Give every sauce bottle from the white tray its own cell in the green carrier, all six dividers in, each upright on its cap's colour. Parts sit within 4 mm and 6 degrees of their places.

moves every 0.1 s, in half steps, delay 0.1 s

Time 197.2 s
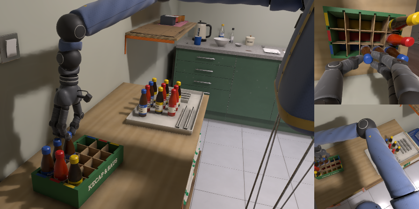C524 R432629468496600491461490408019t500480676i515521677m485522677e509503544

R502492496m500501500
R503470497t500497500i500499500
R504450502t500495500i500502500m500502500
R515444527500502500500t500495501
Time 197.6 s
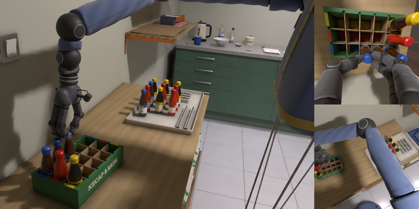C524 R432628468496600491461490408023t500478676i515523677m485523677e509502544

R530452557500506500500i500503501m500502501
R540474580500508500500e536482582
R546492592500508500500t500499500e540490580
R547500593501510499500t500499500e544498585
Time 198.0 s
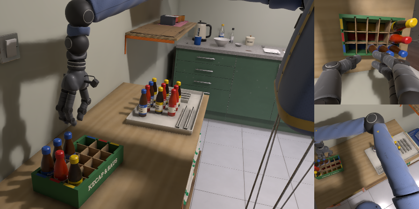C524 R437618479495599491458490410030t500474677i515526678m485526678e515496557

R547500593500510497500e547500582
R548502592500510497500e550500579
R548502592501510499500
R550502593501508499500
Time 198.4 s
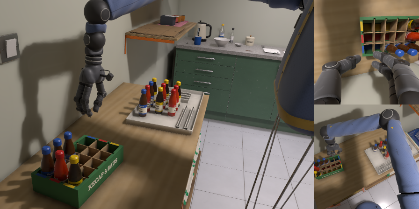C524 R447619499495599491452490413031t500473677i515526678m485526678e526495576

R548500595500508500500
R548500595500510500500e560500567
R547502593501510499500e561496564
R546500592501508499500e561500558
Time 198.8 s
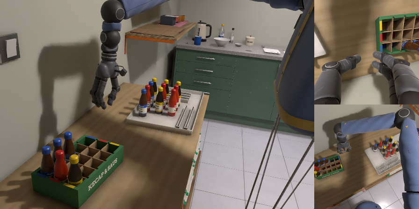C524 R458620520494599492446490417031t500473677i515526678m485526678e540495592

R547498593501510499500e566498561
R550502593501510499500e568502557
R547498593500510500500e569500556
R550504593499508499500e572508553
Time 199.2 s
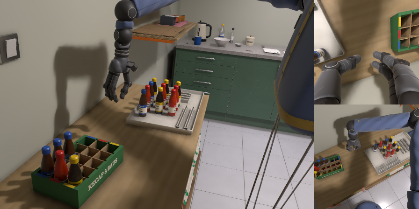C524 R468620541494600493440490421031t500473677i515526678m485526678e555494606

R546498595500508500500e574502549
R548504592501510499500e570508544
R548498592501510499500e568500540
R546496592501510499500
